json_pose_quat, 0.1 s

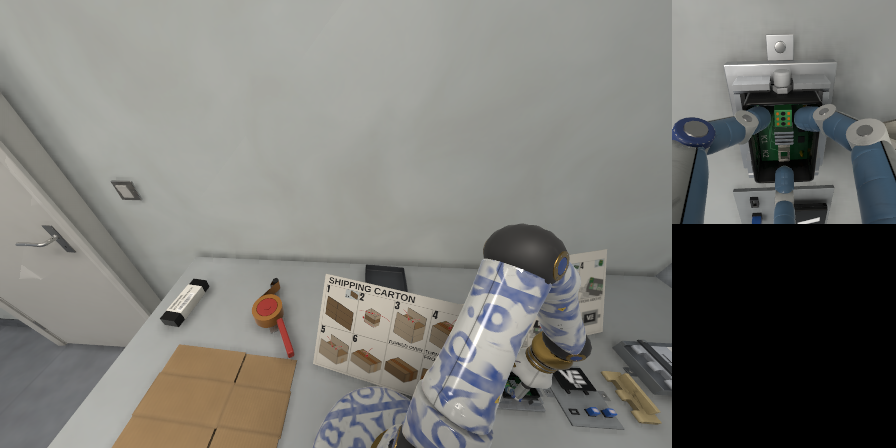R 209 -379 893, 3 -2 -100, 75 -66 3, 46, tips 0 -21 146, 17 9 146, -46 27 147. Base. Camera 26 140 1630, 80 -10 -60, -13 -99 0
{"arm": {"position": [0.209, -0.379, 0.893], "rotation": [0.014, 0.912, 0.410, 0.010], "gripper": 0.046, "thumb": [0.000, -0.021, 0.146], "index": [0.017, 0.009, 0.146], "middle": [-0.046, 0.027, 0.147]}, "base": [0.000, 0.000, 0.000]}

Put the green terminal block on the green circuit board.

{"arm": {"position": [0.209, -0.377, 0.899], "gripper": 0.051, "thumb": [0.000, -0.025, 0.148], "index": [0.018, 0.012, 0.147], "middle": [-0.047, 0.028, 0.147]}}
